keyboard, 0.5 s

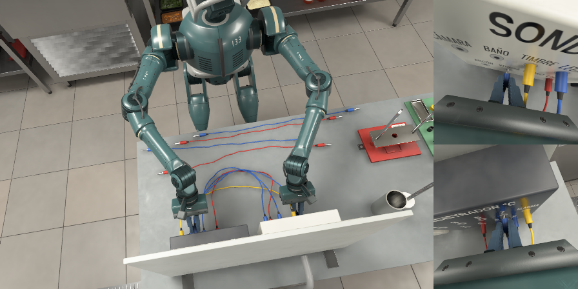R -147 1021 206, 7 82 -56, -99 -2 -15, 12. L 210 1078 262, 9 84 -53, -99 0 -16, 12. Base. Camera 1125, -6 89 45, 100 7 0

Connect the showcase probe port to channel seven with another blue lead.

R> d2 s11 x12 L> d2 r1 s12 x12
